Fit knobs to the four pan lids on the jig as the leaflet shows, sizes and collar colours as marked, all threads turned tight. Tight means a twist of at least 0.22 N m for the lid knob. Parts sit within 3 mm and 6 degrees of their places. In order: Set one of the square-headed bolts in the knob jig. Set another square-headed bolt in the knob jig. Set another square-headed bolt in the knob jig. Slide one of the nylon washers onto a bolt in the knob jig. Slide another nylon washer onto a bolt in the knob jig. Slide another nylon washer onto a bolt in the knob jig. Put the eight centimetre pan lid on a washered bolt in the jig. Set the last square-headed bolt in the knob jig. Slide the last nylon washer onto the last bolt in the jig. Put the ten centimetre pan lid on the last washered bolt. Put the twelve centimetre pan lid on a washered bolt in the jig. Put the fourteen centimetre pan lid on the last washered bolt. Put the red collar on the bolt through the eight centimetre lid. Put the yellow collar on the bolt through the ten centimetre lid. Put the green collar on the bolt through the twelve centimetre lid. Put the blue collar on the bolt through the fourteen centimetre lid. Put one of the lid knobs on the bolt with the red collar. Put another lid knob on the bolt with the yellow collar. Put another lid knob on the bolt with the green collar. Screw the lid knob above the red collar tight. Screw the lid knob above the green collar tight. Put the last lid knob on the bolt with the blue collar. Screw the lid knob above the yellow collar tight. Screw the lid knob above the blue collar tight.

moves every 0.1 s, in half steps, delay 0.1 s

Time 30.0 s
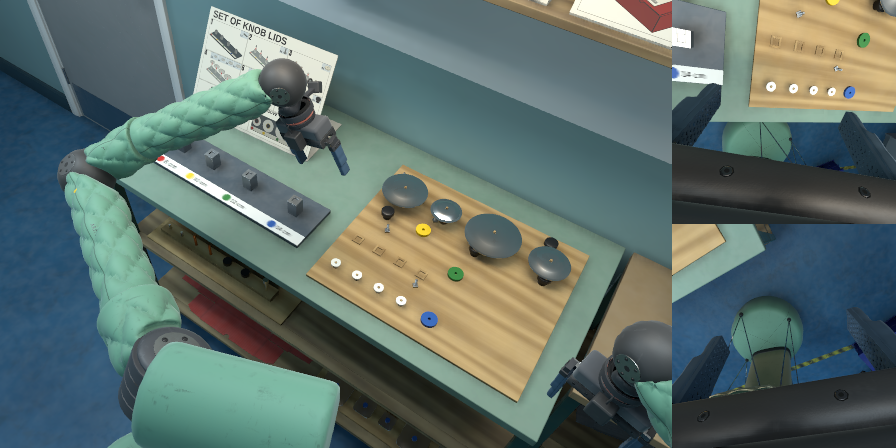C550 R605713337500600500568500426110e647687222 L502713470536593496575468442110e373725469

L526506470500512506500e538496521
L526508470502512506500e540498521
L524506472502512506500e539494519
L524504472502512506500e539492519
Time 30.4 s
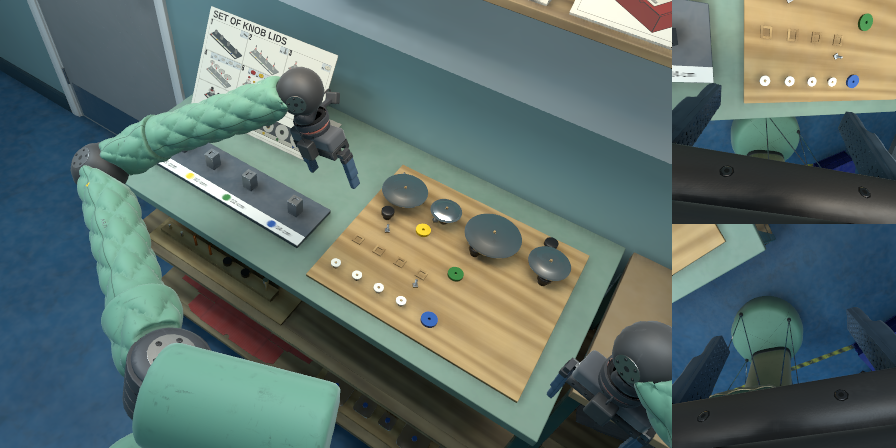C550 R605713337500600500568500426110e647688222 L508716464532595493571472435110e380723473

Re502502506 L522504472502512504500e535490517
L520506474502510506500e537492517
L518502475502510506500e535484515
L518502475502510506500e535484515
